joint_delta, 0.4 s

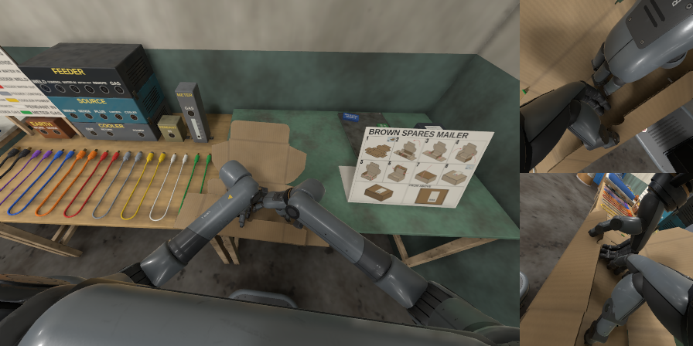R joints 15 29 -49 107 43 -59 -23, 436 1 794, 2 -1 -100, 26 97 0, 96, tips 17 -20 118, 30 113 119, 6 115 121, -19 114 117. L joints 7 18 -36 109 19 -103 41, 396 100 814, -60 0 -80, -80 1 60, 45, tips 17 -14 124, 26 -76 124, 6 -75 124, -15 -77 121. Torso joints 715. Base. Camera 121 8 1461, 60 7 -80, 12 -99 0

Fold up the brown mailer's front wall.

R506511513527507456531500t500500500i500499500m500492503r500500500 L499501499495498503502525t500512500i501488500m500485501r499492500 B500500500
